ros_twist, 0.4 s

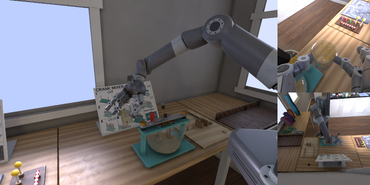R 325 558 1019, -69 24 -68, 39 92 -7, 48, tips 0 -38 175, 30 95 177, 0 34 177, -30 94 177. Base. Camera -318 446 1342, 94 8 -32, 9 -100 1

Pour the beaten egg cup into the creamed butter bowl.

twist: {linear: {x: -0.144, y: 0.215, z: -0.043}, angular: {x: 0.21, y: 0.14, z: -0.28}}
gripper: {position: 0.033}
thumb: {thumb_x: 0.000, thumb_y: 0.000, thumb_z: 0.000}
index: {index_x: 0.000, index_y: 0.000, index_z: 0.000}
middle: {middle_x: 0.000, middle_y: 0.000, middle_z: 0.000}
ring: {ring_x: 0.000, ring_y: 0.000, ring_z: 0.000}
cmd_vel: {linear: {x: 0.000, y: 0.000}, angular: {z: 0.000}}
